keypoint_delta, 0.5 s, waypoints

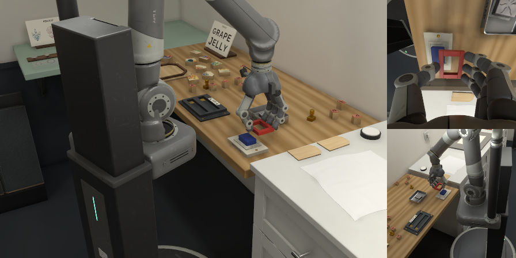R 189 634 1204, 2 100 1, 90 -3 44, 52, tips 0 -39 175, 30 36 178, 0 36 178, -30 36 178. Base. Camera 1539, -2 48 88, 100 3 0

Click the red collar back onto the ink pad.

R462510492512499506485501493t500516496i500490498m500490498r500490498 B500500500
